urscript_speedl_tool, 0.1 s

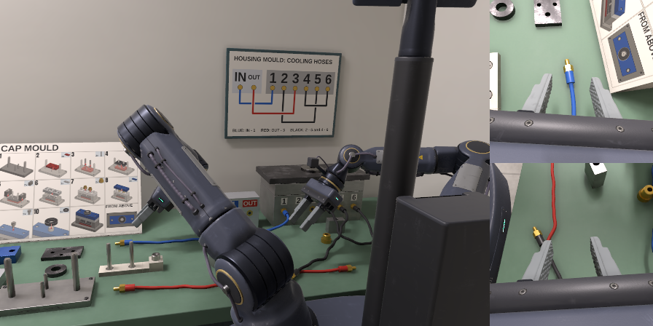R 162 408 969, -61 75 -26, -40 -1 92, 47. L -288 441 1036, -68 73 -3, -5 0 100, 48. Base. Camera 526, 1 25 97, 100 -4 0

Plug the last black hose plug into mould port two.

speedl(in_tool([-0.016, -0.138, 0.104, 0.32, -0.07, -0.45]), a=5) # right
rq_move(145) # right
speedl(in_tool([0.007, -0.003, 0.010, 0.05, -0.01, -0.03]), a=5) # left
rq_move(143) # left
set_base([0.000, 0.000, 0.00])
